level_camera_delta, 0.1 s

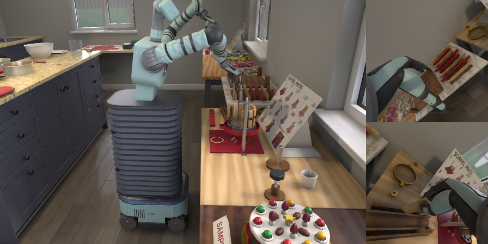R 288 448 1606, 1 100 0, 90 0 -44, 5, tips 13 31 105, 18 49 105, 3 49 105. L 189 201 2044, 0 100 0, -100 0 7, 81, tips 13 10 103, 18 -89 104, 3 -90 105. Base. Camera 629, -1 39 92, 100 2 0

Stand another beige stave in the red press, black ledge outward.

R495487477499528501495t501514494i499492497m500495497 L500500500 B500500500
